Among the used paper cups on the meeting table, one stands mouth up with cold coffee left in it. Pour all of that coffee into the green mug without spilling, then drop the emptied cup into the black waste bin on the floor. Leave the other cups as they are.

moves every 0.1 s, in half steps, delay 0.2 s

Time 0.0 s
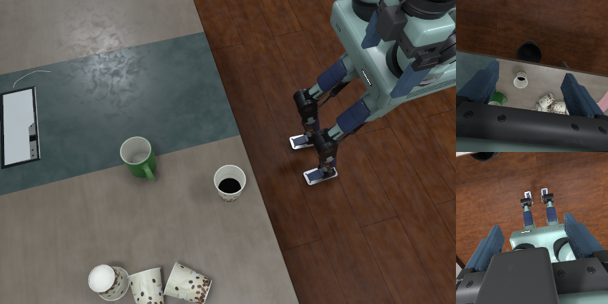C564 R537627421500600500471500596094e575591482 L566619346500600500528500404094e627588378

hold
L496504501499502498500
L492512501496508495500
L482528502492516490500
L473544502486524483500
L463558503484530478500
L457566503482534476500
L455570504481538475500
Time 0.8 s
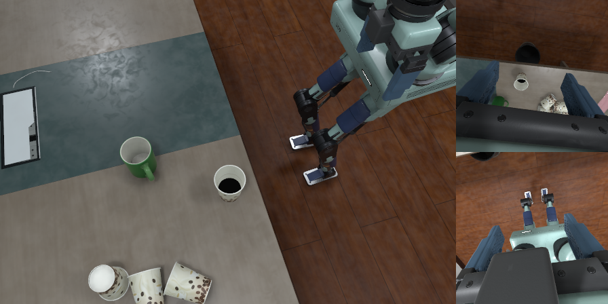C564 R537627421500600500472500596094e575591482 L564621346503600498523497403094e625589377

L454572502479538473500
L453572503479540473500
L451572503479540473500
L451572503479540473500
L451570503479540473500
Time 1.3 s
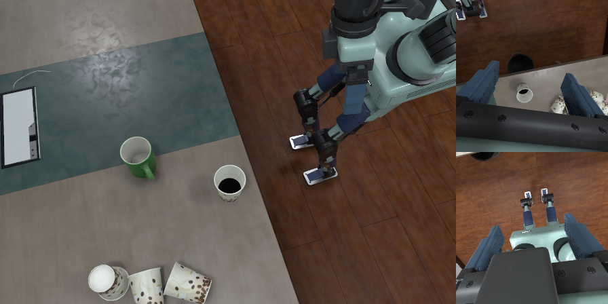C564 R537627421500600500472500596094e575591482 L555636346520596480494481402094e615592374

L451570503479538473500
L451570503481538473500
L450570501481538473500
L448570502481540473500
L448570502479540475500
